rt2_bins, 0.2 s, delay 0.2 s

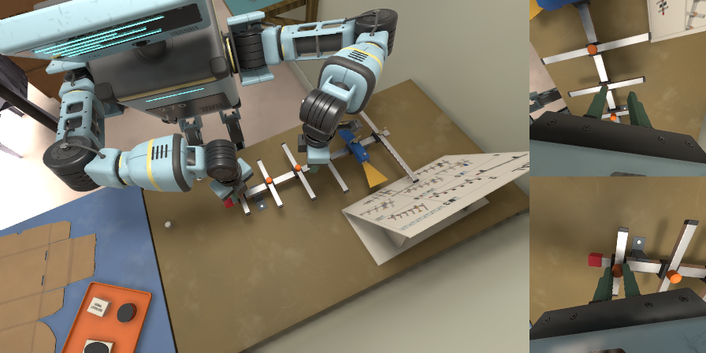R 445 113 110, 0 0 -100, -53 85 0, 18. L 439 340 192, 0 0 -100, 97 -23 0, 36. Base. Camera 723 198 779, -42 0 -91, 20 98 -9

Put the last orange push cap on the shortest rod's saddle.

0 128 128 127 128 128 128 178 128 128 128 128 128 128 172 128 128 128
